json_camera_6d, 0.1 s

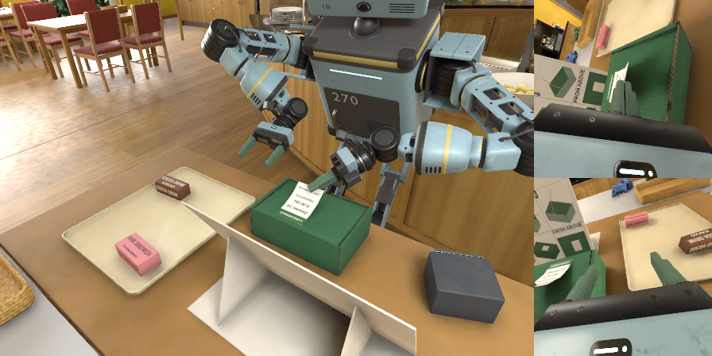R -34 -57 999, -56 72 -41, -78 -30 55, 90. L 119 25 893, -85 52 11, 37 43 82, 0. Base. Camera 1419, -3 -84 -54
{"right": {"position": [-0.034, -0.057, 0.999], "rotation": [-0.265, -0.630, -0.729, -0.782, -0.302, 0.545], "gripper": 0.090}, "left": {"position": [0.119, 0.025, 0.893], "rotation": [-0.378, -0.740, 0.557, 0.369, 0.431, 0.823], "gripper": 0.000}, "base": [0.000, 0.000, 0.000]}

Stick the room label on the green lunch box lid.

{"right": {"position": [-0.034, -0.057, 0.999], "rotation": [-0.264, -0.631, -0.730, -0.782, -0.303, 0.545], "gripper": 0.090}, "left": {"position": [0.120, 0.036, 0.903], "rotation": [-0.374, -0.741, 0.558, 0.371, 0.432, 0.822], "gripper": 0.000}, "base": [0.000, 0.000, 0.000]}
